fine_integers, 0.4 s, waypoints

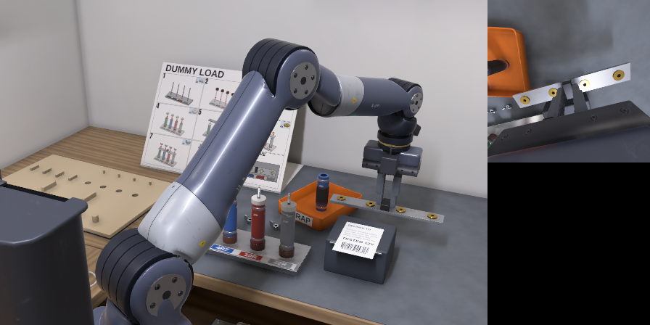R 579 -261 104, 0 0 -100, 0 -100 0, 17. Camera -504 -400 652, 84 36 -41, 40 -92 1
57890,-26137,10439,-31393,-59,-20,1725

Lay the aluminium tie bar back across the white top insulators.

54758,-13858,18291,-31377,-66,-2,0
